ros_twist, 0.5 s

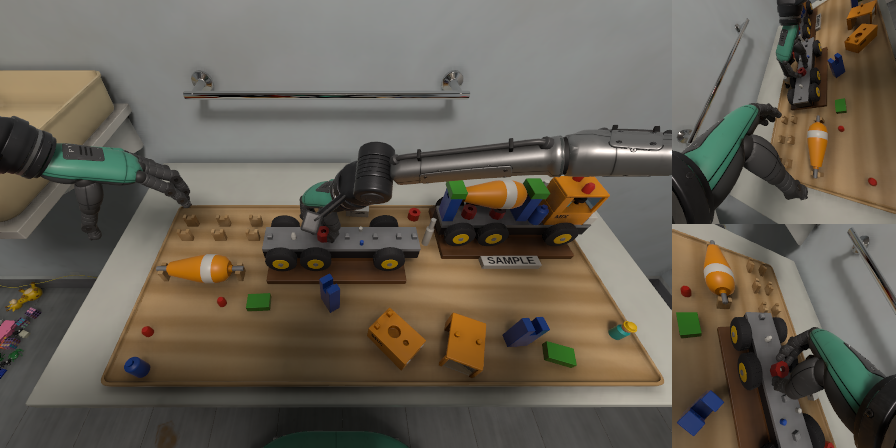R 499 25 834, 0 -5 -100, 70 72 -4, 24, tips 15 27 125, 24 66 126, 6 67 125, -10 40 66, -22 40 59. L 444 302 940, 0 1 -100, -53 85 1, 96, tips 15 19 120, 21 -112 120, 4 -113 121, -12 -113 118, -29 -110 98. Base. Head 0 43. Camera 136 0 1292, 64 0 -77, 0 -100 0

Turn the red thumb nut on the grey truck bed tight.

right_twist: {linear: {x: 0.001, y: 0.001, z: 0.002}, angular: {x: 0.01, y: 0.01, z: 0.11}}
right_gripper: {position: 0.006}
right_thumb: {thumb_x: 0.001, thumb_y: 0.018, thumb_z: -0.006}
right_index: {index_x: -0.001, index_y: -0.009, index_z: -0.003}
right_middle: {middle_x: 0.000, middle_y: -0.004, middle_z: -0.004}
right_ring: {ring_x: 0.000, ring_y: 0.000, ring_z: -0.006}
right_little: {little_x: 0.002, little_y: 0.000, little_z: -0.005}
left_twist: {linear: {x: 0.000, y: 0.000, z: 0.000}, angular: {x: 0.00, y: 0.00, z: 0.00}}
left_gripper: {position: 0.096}
left_thumb: {thumb_x: 0.000, thumb_y: 0.000, thumb_z: 0.000}
left_index: {index_x: 0.000, index_y: 0.000, index_z: 0.000}
left_middle: {middle_x: 0.000, middle_y: 0.000, middle_z: 0.000}
left_ring: {ring_x: 0.000, ring_y: 0.000, ring_z: 0.000}
left_little: {little_x: 0.000, little_y: 0.000, little_z: 0.000}
cmd_vel: {linear: {x: 0.000, y: 0.000}, angular: {z: 0.000}}
head: {pan: 0.00, tilt: 0.00}
